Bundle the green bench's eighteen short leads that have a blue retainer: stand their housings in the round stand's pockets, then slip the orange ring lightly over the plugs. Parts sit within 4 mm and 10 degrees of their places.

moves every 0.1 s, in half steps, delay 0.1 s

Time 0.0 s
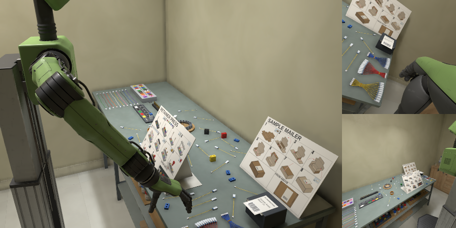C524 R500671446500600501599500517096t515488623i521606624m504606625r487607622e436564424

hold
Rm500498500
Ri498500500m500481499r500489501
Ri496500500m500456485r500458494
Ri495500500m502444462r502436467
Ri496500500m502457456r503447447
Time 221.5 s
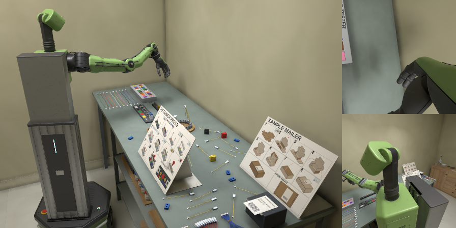C524 R485671815518582446557537574062t515508625i521585626m504586625r488587622e426637763

R500454500e500454500
R500454500e500454500
R500454500e500454500
R500454500e500454500
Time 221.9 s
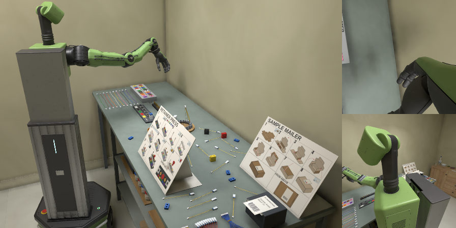C524 R485661815517582446557537574062t515508625i521585626m504586625r488587622e426627763

R501462502e498456501
R501476502e498466501
R498490501e498488501
R498498501
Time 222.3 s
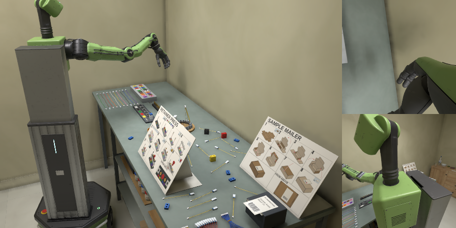C524 R485652815517582445557537574062t515508625i521585626m504586625r488587622e426618763

hold
hold
hold
hold
B496500498
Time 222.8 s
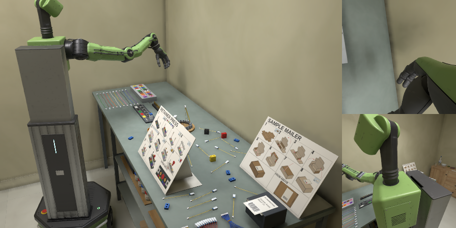C524 R485653815517582446557537574062t515508625i521585626m504586625r488587622e426618763

B488500495
B479500492
B472500489
B465500486
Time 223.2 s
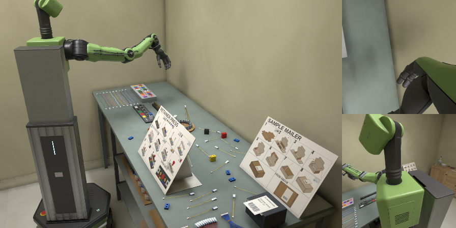C524 R488653807517582445558537573062t515508625i521585626m504586625r488587622e427618757

B458501483
B451501481
B445501480
R500496494 B441501479
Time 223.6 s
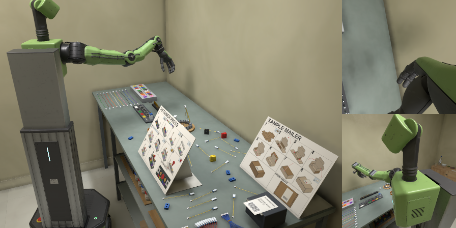C524 R495653779514582444562537570062t515508625i521585626m504586625r488587622e432618735

B437501475
B433502474
R500500500 B430502473
B428502474
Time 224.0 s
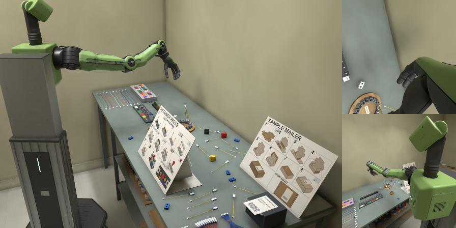C524 R503653738510582443567537565062t515508625i521585626m504586625r488587622e437618701

B427502474
B427502473
B428502473
B431502474
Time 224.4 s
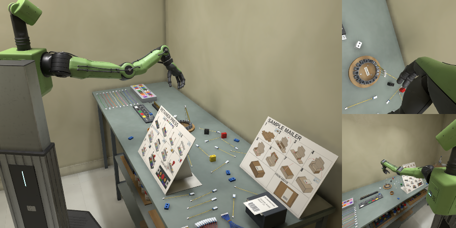C524 R508653692505582443572537559062t515508625i521585626m504586625r488587622e439618660

B433502475
B437502477
B441501479
B446501481
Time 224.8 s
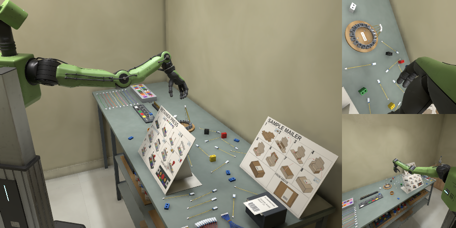C524 R510653655501582443575537554062t515508625i521585626m504586625r488587622e438618623

B452501482
R498500503 B458501484
B466501488
R500502504500500500500 B473500491
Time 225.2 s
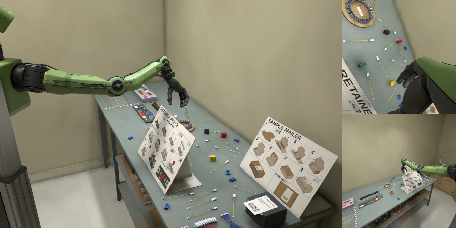C524 R508652621498582443579537550062t515508625i521585626m504586625r488587622e435618596

B481500493
B488500495
hold
hold
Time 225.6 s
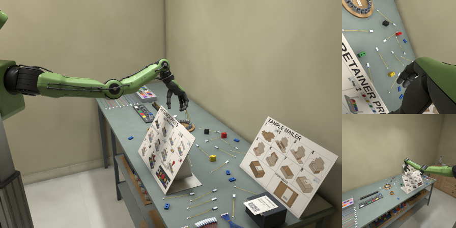C524 R507652611497582443579537548062t515508625i521585626m504586625r488587622e434618585

hold
hold
hold
R497512476493502501500
